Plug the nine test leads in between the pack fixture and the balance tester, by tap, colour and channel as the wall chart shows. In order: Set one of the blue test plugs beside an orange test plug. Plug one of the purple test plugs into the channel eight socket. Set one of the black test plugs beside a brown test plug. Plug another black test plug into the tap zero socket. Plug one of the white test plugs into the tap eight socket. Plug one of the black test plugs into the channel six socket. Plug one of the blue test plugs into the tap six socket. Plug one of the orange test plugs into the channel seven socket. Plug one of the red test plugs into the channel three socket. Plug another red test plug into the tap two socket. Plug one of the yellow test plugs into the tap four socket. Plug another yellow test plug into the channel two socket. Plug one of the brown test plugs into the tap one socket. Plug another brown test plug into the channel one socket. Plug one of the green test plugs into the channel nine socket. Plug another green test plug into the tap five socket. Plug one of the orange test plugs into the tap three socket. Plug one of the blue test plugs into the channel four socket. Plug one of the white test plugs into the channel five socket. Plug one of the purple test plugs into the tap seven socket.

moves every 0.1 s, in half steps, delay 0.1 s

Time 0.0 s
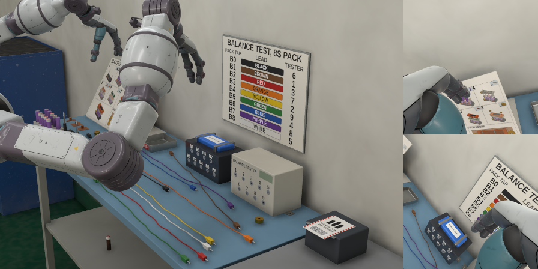C519 R485594655500600500555500583119t521486652i530630654m506630655e448618555 L410598784500600500445500417119t522514652i530370654m506370654e289583786

hold
Li499500500m500502500
Li497500500m500524498
Li495500500m500553482
Li493500499m502566454
Lm503547449
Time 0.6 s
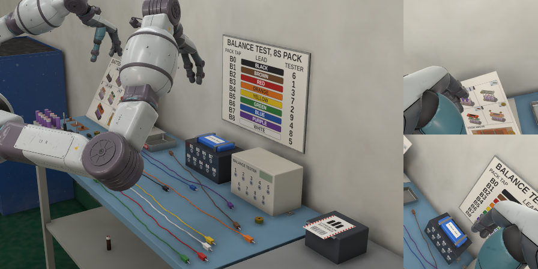C519 R485594655500600500555500583119t521486652i530630654m506630655e448618555 L410598784500600500445500417095t522514652i525372654m506425634e289583786

Lm502520464
hold
Lm500502492
Lm500501494
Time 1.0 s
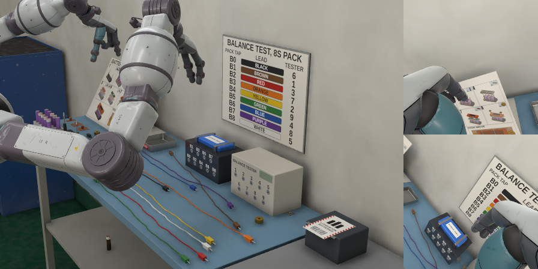C519 R485594655500600500555500583119t521486652i530630654m506630655e448618555 L410598784500600500445500417083t522514652i522374654m508445597e289583786

Ri499500500m500498500
Ri497500500m500476498
Ri494500500m501446482
Ri493500499m502434454
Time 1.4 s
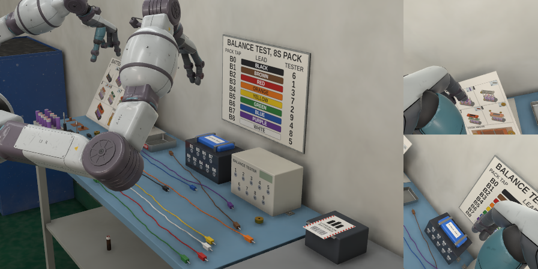C519 R485594655500600500555500583109t521486652i527630653m506601650e448618555 L410598784500600500445500417083t522514652i522374654m508446593e289583786

Rm502453449
Rm502480464
hold
Rm500498492
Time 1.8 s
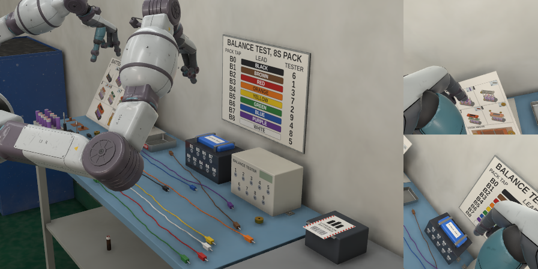C519 R485594655500600500555500583083t521486652i522626654m508555599e448618555 L410598784500600500445500417083t522514652i522374654m508446593e289583786

Ri499499500m500500494 Li500501500
Rt500503501i499496500 Lt500497501i500504501
Rt500507501i500493500 Lt500493501i500506500
Rt500510501i500494499 Lt500490501i499506499
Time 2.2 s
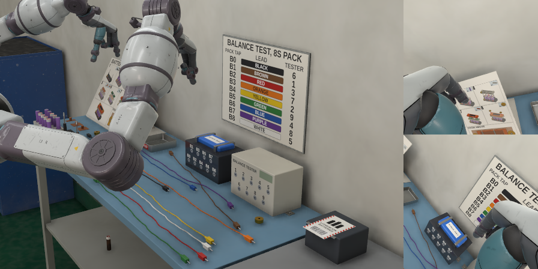C519 R485594655500600500555500583074t522492653i521617656m508555593e448618555 L410598784500600500445500417074t522508653i522382656m508446593e289583786

Rt500511501i500493499 Lt499489501i499507499
Rt500510500i500493499 Lt500490500i500508499
Rt500510500i500491500 Lt500490500i500509500
Rt500511500i500490500 Lt500490500i500510500
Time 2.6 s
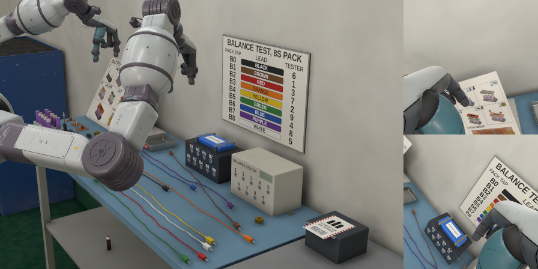C519 R485594655500600500555500583056t522505653i521607655m508555593e448618555 L410598784500600500445500417055t522495653i521393655m508446593e289583786

Rt500511500i500489500 Lt500490500i500510500
Rt500510500i500489500 Lt500489500i500511500
Rt500510500i501489500 Lt500490500i500511500
Rt500510500i501490500 Lt500490500i501511500
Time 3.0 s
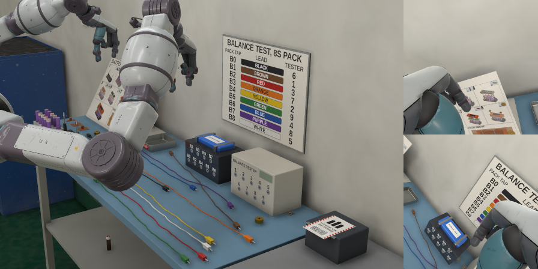C519 R485594655500600500555500583036t522518653i522593655m508554593e448618555 L410598784500600500445500417036t521483653i522407655m508446593e289583786

Rt500509500i501489500 Lt500491500i501511500
Rt500510500i501489500 Lt500490500i501511500
Rt500510500i501489500 Lt500490500i501511500
Rt500510500i500495500 Lt500490500i501505500
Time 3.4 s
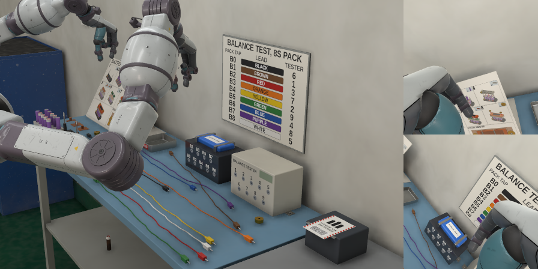C519 R485594655500600500555500583019t521528654i523581655m508554593e448618555 L410598784500600500445500417020t521472654i523419655m508446593e289583786

Rt500511500i500495500 Lt500489500i501505500
Rt500504499i501495499 Lt500497499i500505499
Rt501514496i503482495m500500497 Lt501487496i502517495m500500497
Rt500501500i500499500m500500501 Lt500498500i500501500m500499500
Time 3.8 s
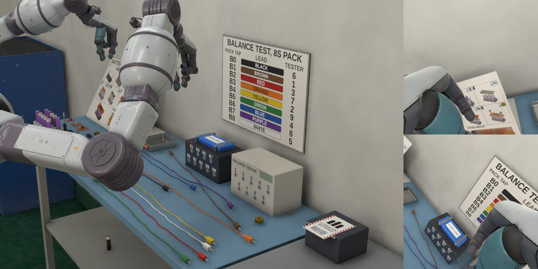C519 R485594655500600500555500583000t522542652i525568652m508555591e448618555 L410598784500600500445500417000t522459652i525432652m508446591e289583786

Rt500502499i500501500m500500501 Lt500499500i500499500
Rt501510497i501493497m500500498 Lt501490497i501508497m500500499
Rt499499501i499504501m500500501 Lt499501501i499496501m500500501
Rt500502500i500499500m500500499 Lt500499500i500498501m500500501
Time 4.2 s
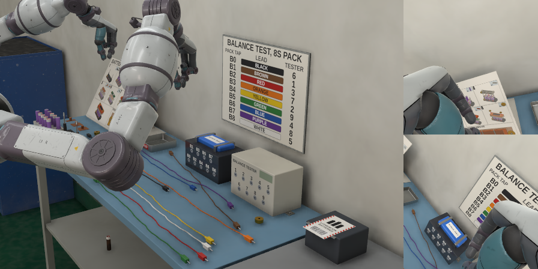C519 R485594655500600500555500583000t522546651i525567652m508554591e448618555 L410598784500600500445500417000t522455651i525433652m508446591e289583786

Rt500508498i501493498m500500497 Lt501493499i501504499m500500498
Rt499496501i499505501m500500501 Lt500503501i499496501m500500501
Lm500500501
Lt499507502
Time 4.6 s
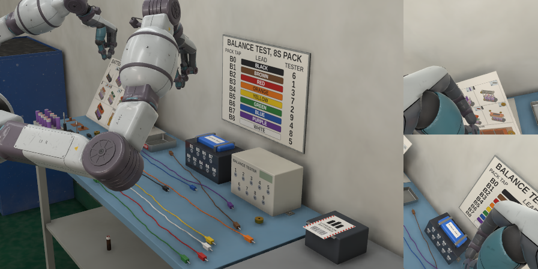C519 R485594655500600500555500583000t521543652i524573654m508554592e448618555 L410598784500600500445500417001t522458653i524427654m508446593e289583786

Rt500497501 B498500495
Ri500501501 B492501483
B484502466
Li500499500 B476503450
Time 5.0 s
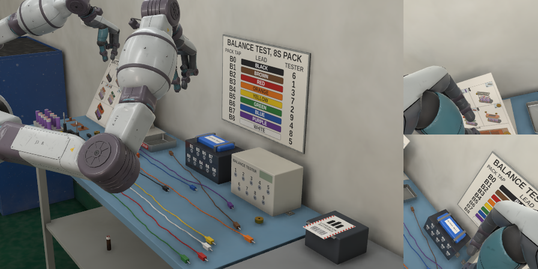C519 R484594639500600499561501579005t521540653i524576655m508554593e443618545 L418598774500600500439500421005t521460653i524424655m508445593e294583783

B470503439
B467504432
B467504431
B469505434
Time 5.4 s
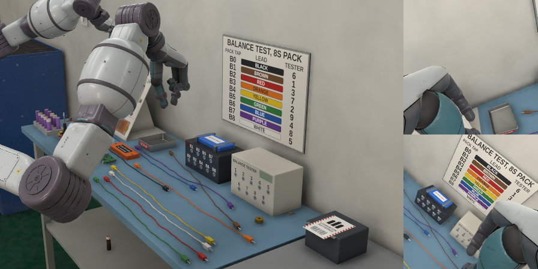C519 R475594594500600500574500568005t521540653i524576655m508554593e415618506 L433597738500600500426500432005t521460653i524424655m508445593e316583769

B473504442
B478503453
B485501469
B494501486
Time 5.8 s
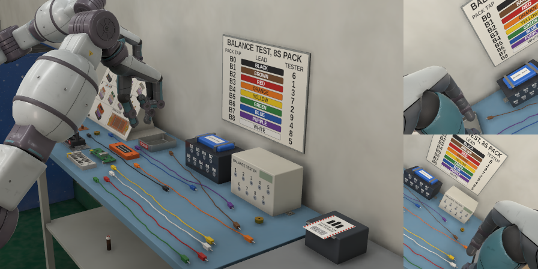C519 R461593560500600501583499556005t521540653i524576655m508554593e390619482 L440597709500600501418501443005t521460653i524424655m508445593e329583756

hold
hold
hold
R498498496
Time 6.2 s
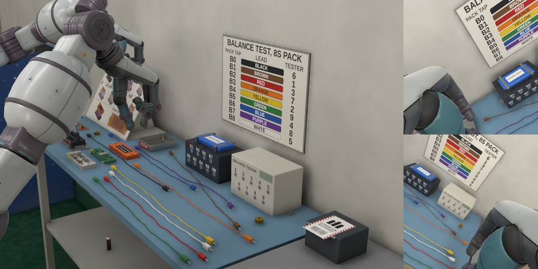C519 R462594561500600500583500556005t521540653i524576655m508554593e390618482 L441598710500600500417500444005t521460653i524424655m508445593e329583756

hold
hold
hold
hold
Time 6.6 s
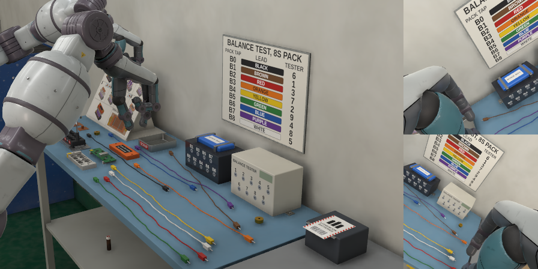C519 R462594560500600500583500556005t521540653i524576655m508554593e390618482 L441597709500600500417500444005t521460653i524424655m508445593e330583756

hold
hold
R502500513497500499500 L497500499504504498500
R509502531496500496500 L495502503508510498500
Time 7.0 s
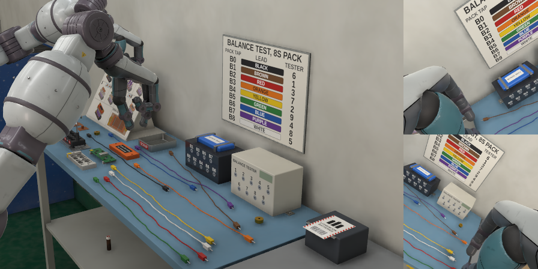C519 R462594562501600499583500556005t521540653i524576655m508554593e390617482 L441598709501600502416502446005t521460653i524424655m508445593e329583756

R516506564489502492500 L487504506512520496500
R521512588485502487500 L482506509517528494500
R522518598481502485500 L480510510521530494500
R522522598482502482500 L481514507521532494500
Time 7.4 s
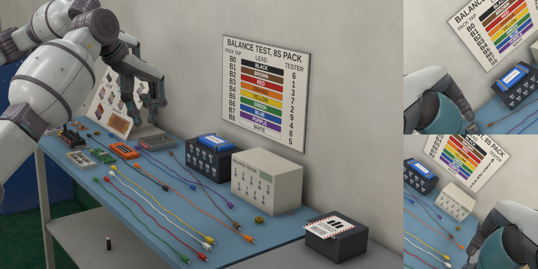C519 R466596577507599489583500555005t521540653i524576655m508554593e389598483 L438599711505599513408510461005t521460653i524424655m508445593e324585760

R523528596482502482500 L483516506520532495500e464510527
R525532595483500484500 L483518506520532495500
R524536593483500484500 L481518507521532492500
R524538593485502483500 L481520507521532492500
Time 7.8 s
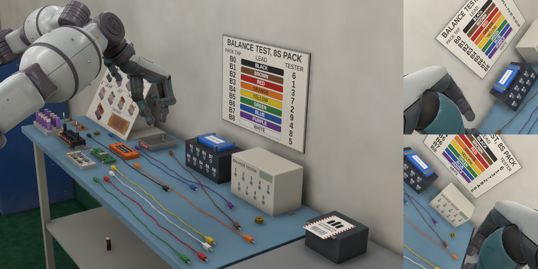C519 R472603597518595475584499555005t521540653i524576655m508554593e392574494 L435602712514595527403518486005t521460653i524424655m508445593e317588766

R524540593484502481500 L483522506520532495500
R523542591482500482500e535422592 L483524506520532495500
R523546591483500484500 L483526506519532493500
R522550589483500484500 L483526506519532493500
